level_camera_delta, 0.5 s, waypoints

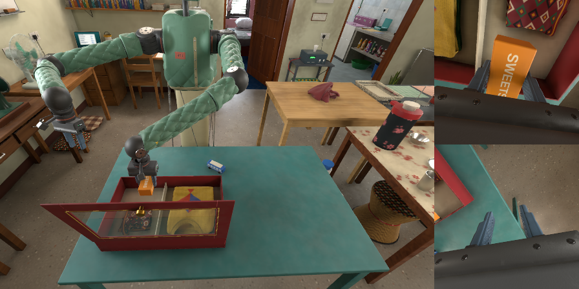R -580 570 677, 1 100 -10, -97 3 25, 45. L -284 707 587, 0 100 0, -100 0 -5, 51. Base. Camera 813, 2 63 78, 100 -3 0

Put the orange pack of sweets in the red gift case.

R501500500500500500500 L500546500501501500497 B500500500
